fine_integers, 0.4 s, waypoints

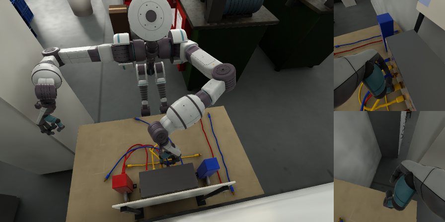R 549 -625 205, 50 35 -79, -1 -91 -41, 16, tips 24 33 133, 25 84 135, 9 54 93. L 822 -20 138, 33 -33 -88, -2 -94 34, 2, tips 25 -41 133, 27 -71 135, 9 -56 77. Base. Camera 1073 -98 1069, -54 13 -83, 19 98 3
54861,-62505,20535,-26376,1653,-7035,1581,2447,3292,13298,2539,8421,13534,891,5405,9262,82225,-2036,13830,27508,543,4712,212,2535,-4093,13257,2713,-7083,13471,884,-5607,7747,0,0,0

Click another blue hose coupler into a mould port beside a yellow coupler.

54910,-62506,20562,-26378,1655,-7030,1619,2425,3233,13279,2533,8500,13464,892,5406,9273,81983,-1938,13743,27515,604,4702,0,2830,-6002,12454,3111,-5243,12339,885,-5628,7797,16,7,0
